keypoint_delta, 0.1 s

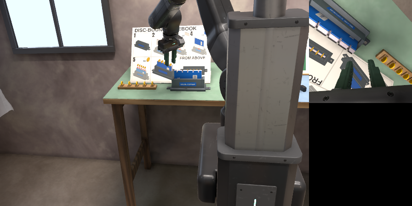R 45 410 1321, -5 96 26, -84 10 -53, 28. Base. Camera 551, -3 42 90, 100 7 0

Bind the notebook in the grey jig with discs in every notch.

R464510494519493510498492534 B500500500
